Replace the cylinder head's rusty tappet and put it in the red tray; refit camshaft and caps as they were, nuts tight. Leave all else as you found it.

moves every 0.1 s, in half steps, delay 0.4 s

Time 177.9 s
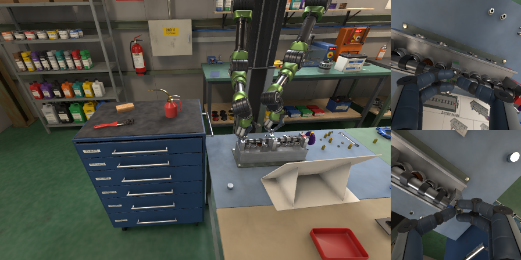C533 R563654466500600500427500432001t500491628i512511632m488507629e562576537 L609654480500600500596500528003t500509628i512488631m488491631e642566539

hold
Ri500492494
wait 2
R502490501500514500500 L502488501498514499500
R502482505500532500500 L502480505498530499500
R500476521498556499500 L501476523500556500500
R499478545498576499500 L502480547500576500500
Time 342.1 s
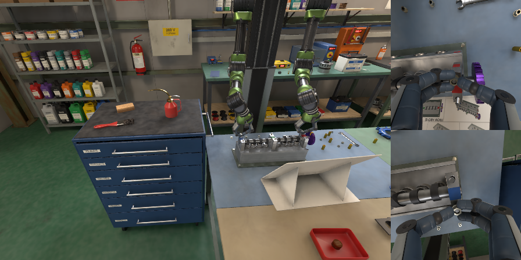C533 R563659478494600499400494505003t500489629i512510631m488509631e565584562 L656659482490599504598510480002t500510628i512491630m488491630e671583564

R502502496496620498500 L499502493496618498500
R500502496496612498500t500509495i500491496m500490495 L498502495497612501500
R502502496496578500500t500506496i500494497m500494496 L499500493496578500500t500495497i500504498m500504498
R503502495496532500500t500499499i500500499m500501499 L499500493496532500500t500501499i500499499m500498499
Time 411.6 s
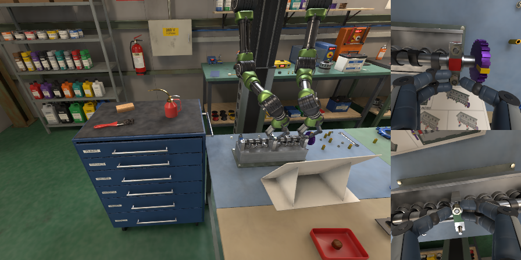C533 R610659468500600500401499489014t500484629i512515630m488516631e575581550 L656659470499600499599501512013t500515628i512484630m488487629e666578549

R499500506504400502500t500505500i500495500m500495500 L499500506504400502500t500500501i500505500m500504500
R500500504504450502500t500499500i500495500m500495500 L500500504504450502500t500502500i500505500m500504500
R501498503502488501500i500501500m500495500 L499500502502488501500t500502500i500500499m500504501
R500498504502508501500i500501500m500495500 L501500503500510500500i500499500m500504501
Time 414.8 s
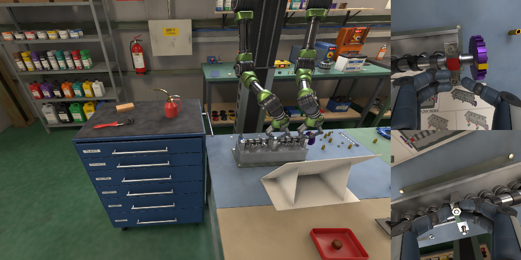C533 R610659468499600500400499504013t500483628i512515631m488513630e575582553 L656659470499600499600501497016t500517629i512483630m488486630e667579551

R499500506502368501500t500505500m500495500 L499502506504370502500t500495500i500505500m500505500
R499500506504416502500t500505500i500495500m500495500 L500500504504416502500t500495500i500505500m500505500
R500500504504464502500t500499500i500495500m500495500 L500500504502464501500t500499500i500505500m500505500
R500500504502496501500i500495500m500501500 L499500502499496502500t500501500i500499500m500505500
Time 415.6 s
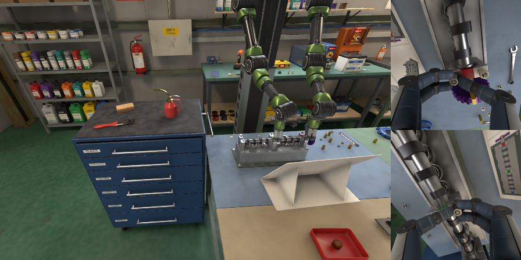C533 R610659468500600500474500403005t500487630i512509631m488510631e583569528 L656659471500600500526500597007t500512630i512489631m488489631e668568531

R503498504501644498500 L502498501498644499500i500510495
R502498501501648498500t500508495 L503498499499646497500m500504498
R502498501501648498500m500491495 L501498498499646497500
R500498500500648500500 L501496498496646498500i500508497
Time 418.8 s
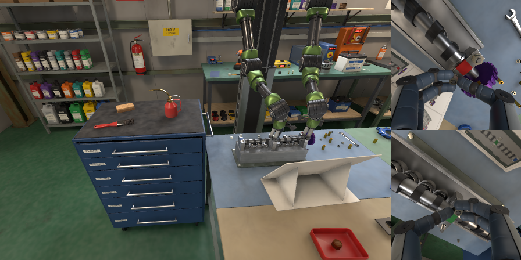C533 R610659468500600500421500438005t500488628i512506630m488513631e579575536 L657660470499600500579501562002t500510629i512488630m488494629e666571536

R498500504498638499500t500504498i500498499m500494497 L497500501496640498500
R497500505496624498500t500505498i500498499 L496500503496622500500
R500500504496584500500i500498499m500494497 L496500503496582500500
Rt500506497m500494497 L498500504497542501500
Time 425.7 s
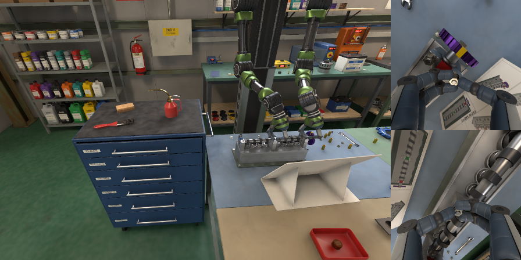C533 R610660467500600501436500577001t500490628i512507629m488511631e574584561 L656660469499600501564502424001t500511627i512489630m488497628e671583562

R504496505500468500500t500498500i500502500m500502500 L503496504500468500500t500502500i500498500m500498500
R502496505500430500500t500497500i500503500m500503500 L502494505500432500500t500503500i500497500m500497500
R501494507499396502500t500496500i500504500m500504500 L502492505500396500500t500504500i500496500m500495500
R500494509499372502500t500495500i500508500m500505499 L502494505500374500500
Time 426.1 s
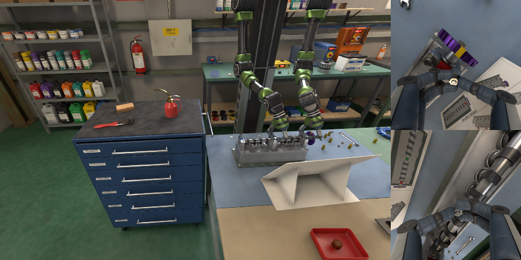C533 R610660467500600500436500577001t500490628i512507629m488511631e574584562 L656660469499600501564501423001t500511627i512488630m488497629e672583563

R501494507498362499500t500495500i500508500m500503499 L502496505503362499500i500499500m500497500
R502496505499356497500t500496501i500506501m500501500 L502498505503356499500t500499500m500498500
R501498503501354498500t500499501i500502501 L504498505503354499500i500501500
R499498502502354501500 L504498505503354499500m500501499
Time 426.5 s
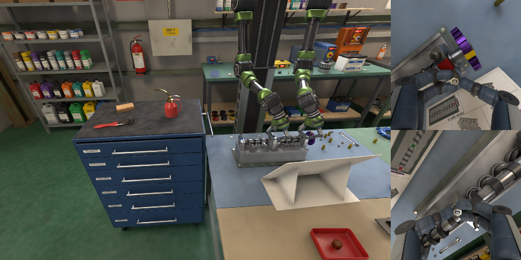C533 R610660467500600501415499552007t500487629i512509630m488514631e574584558 L656659470499600500585501448007t500514628i512486630m488494629e669582558

R498498504502354501500t500505500i500495500m500495500 L502498505503354499500t500497502i500504501m500499501
R500498504502354501500t500505500 L502500505502356501500
R499500506502368501500t500505500i500495500m500495500 L499500506502370501500t500497502i500504501
R496502507504414502500t500501499i500495500m500499500 L500502504502416501500t500501500i500505500
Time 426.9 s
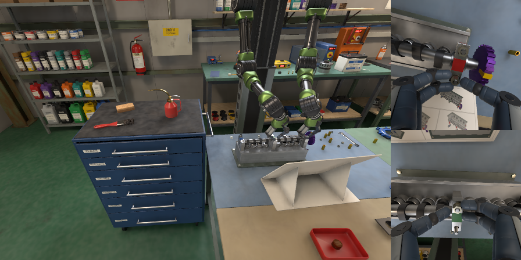C533 R610659468500600499404500471017t500482630i512517630m488516630e576579545 L656659470499600499596501529011t500515628i512484630m488489629e665575544

R489504508503462504500i500495500 L498500504502464501500t500499499i500502499m500501500
R487502507503496504500i500495500 L498500504502496501500t500498498i500503498m500502499
R486502509501520503500i500495500m500498499 L500500504500520500500
R486500509501562503500t500503498i500500499m500497498 L501498503499562502500
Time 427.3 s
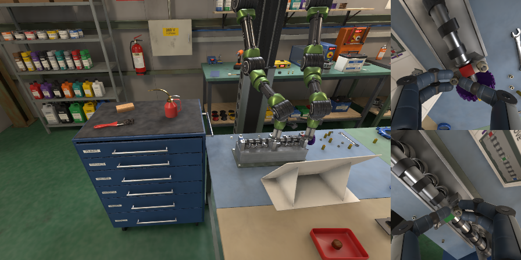C533 R611659468501600499459499409014t500483631i512512630m488516632e582571531 L656660471500600499541501591007t500512629i512487631m488489630e667569533

R489500508501604503500t500506496i500499498m500495497 L503496504497606501500
R492498507501634503500 L501496503497634501500t500497499m500501500
R495498504499644502500t500506497i500499499m500495498 L501496503498644499500i500504498m500502499
R498496499499648502500t500504498i500499499m500496498 L501498498498646499500t500497499i500505498
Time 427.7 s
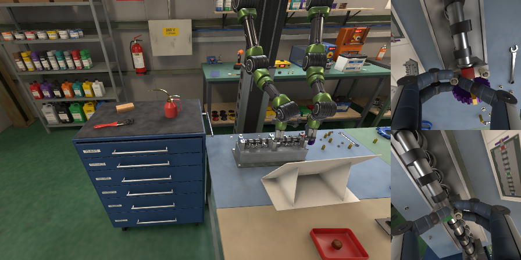C533 R612659468501600500473500404012t500483631i512507631m488516632e584569528 L656660471500600501526500596006t500512628i512488630m488490630e668568531

R498496499500648500500t500503499i500498499m500495498 L501496498498646499500t500496499m500503499
R498498499500648500500t500503499i500497499m500495497 L501496498496646498500t500496498i500505498
R500498500498646499500t500504498m500494497 L499496497496644498500t500495498i500506497m500503499
R499498502498638499500t500505498i500497499 L498498499496636500500t500495497i500507496m500504498
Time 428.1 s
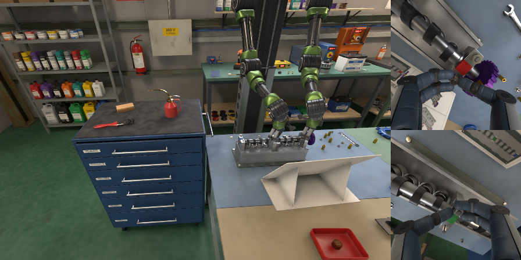C533 R610660468500600500418500443004t500488627i512506629m488514631e578576539 L657660470498600500583501556004t500511628i512488630m488491629e665573539

R499496502497628501500 L497498501496626500500i500506497
R502496501496590498500t500502499i500499500m500498499 L499498502496588500500t500498499i500502499m500501499
R504496502496542500500t500499500i500501500m500501500 L499498502497540501500t500501500i500499500m500499500
R502496505496480498500t500498500i500503500m500503500 L501496503497478501500t500502500i500498500m500497500
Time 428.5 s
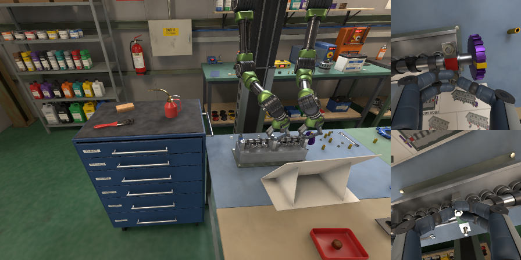C533 R610660467499600501401499516002t500489627i512505629m488513631e575582553 L657660470499600501599502484003t500510628i512489631m488492629e668580553

R501496507500430500500t500496500i500504500m500504500 L500496504499428502500t500503500i500496500m500496500
R500494509500392500500i500504500m500504500 L500494504500392500500t500504500i500495500m500495500
R501494507498370499500t500497500i500504500m500502500 L502494505500370500500t500504500
R501496507498360499500t500499500 L500496504501360498500i500498500
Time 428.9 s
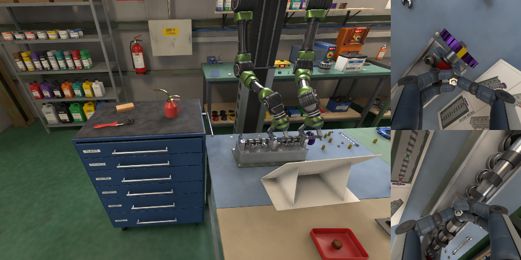C533 R610660467500600501432499574002t500489627i512504629m488512631e575584561 L656660469500600501567501426003t500510628i512489631m488492629e671583562

R502496505499356497500t500501500i500501499 L502498505503354499500m500498500
R502498505501354498500 L503498504503354499500m500498501
R503498504500354500500i500498498 L503496504503354499500t500501501m500498501
R503498504502354501500t500502502i500501500m500495499 L500498504504354502500t500496501i500505500m500504501
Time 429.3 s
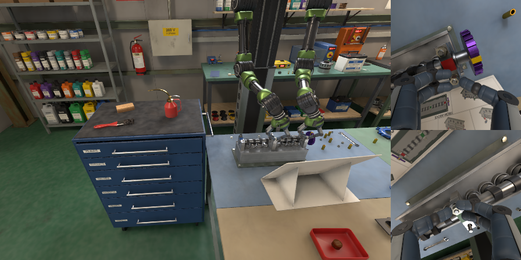C533 R610659468499600501405499530010t500485627i512509630m488516631e575583555 L656659470499600500595501469012t500514628i512484631m488487629e668580554

R502500505502354501500t500502502i500501501 L499500506504354502500
R500500504502378501500t500503502m500495500 L501502507504376502500t500495500i500505500
R500500504502426501500t500504500m500495500 L500500504t500501501i500505500m500505500
R499500502502472501500t500504500m500501500 Li500505500m500505500
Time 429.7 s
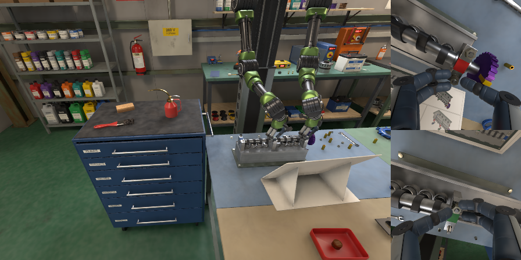C533 R609659468500600499415500447011t500486627i512513630m488516631e577577540 L656659470499600499585501552015t500516629i512484631m488485630e665573540

R499500502499498502500t500501499i500498499m500499499 L499500502502498501500t500499500i500501499m500501499
R501500503499528502500t500503497i500495497m500496497 L502500505499528502500t500496498i500501498m500501498
R502498501498572504500t500506495i500492496m500493496 L504500505499572502500
R504496502499614502500t500505497i500494498m500494498 L505498503497614501500t500496499i500503499m500502499
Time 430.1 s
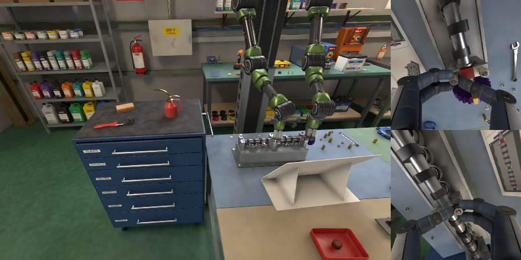C533 R610660469501600500472500404007t500489629i512514631m488512631e583570529 L656660471500600500528500596006t500512629i512488631m488489631e668568532

R504496502500638500500t500505497i500494498m500494498 L504496500498636499500t500497499i500504499
R502496501500644500500i500495498m500495498 L503496499498644499500t500496499m500503499
R503496499500646500500t500506497i500494497m500495497 L503498499498644499500t500496498i500505498m500503498
R501498498500646500500t500507496i500493496m500495497 L501498498498646499500t500495497i500506497m500504497
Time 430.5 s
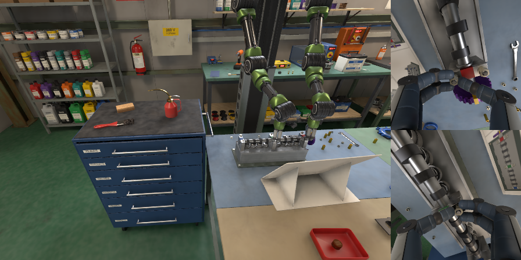C533 R610660469500600500467500406006t500490628i512513630m488512630e582571530 L656660471499600500534500594005t500511629i512489631m488491630e667569532

R501498498498646499500m500495497 L501498498498646499500
R501498498498642499500 L499498497496642498500t500494497m500505497
R498500499496636498500 L498498499496636498500i500507497
R497500501496622498500 L497500501496620500500
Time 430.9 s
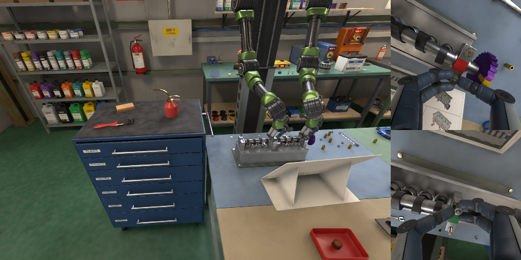C533 R610660468499600501406499467004t500490628i512513631m488511630e577579543 L657660470498600500595501533004t500510629i512488631m488491631e666575543

R497500501496582500500 L497500501497580501500t500493496m500506497
L499500502497540501500i500508496m500507496
R498500504497512501500 Lt500492495
Lt500493496
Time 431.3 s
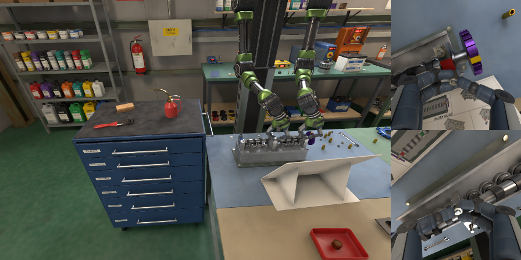C533 R610660467499600502413499549004t500490628i512513631m488509630e575583557 L656660470499600501587501450003t500510629i512489631m488491631e669581557

Lt500495497i500506497m500505497
Rt500505497i500494497m500498499
R501498503500496500500t500501499i500498499m500499500 L501498503500496500500t500498498i500503498m500502498
R502496501500484500500t500499500i500501500m500501500 L501498503500484500500t500504500i500498499m500496499
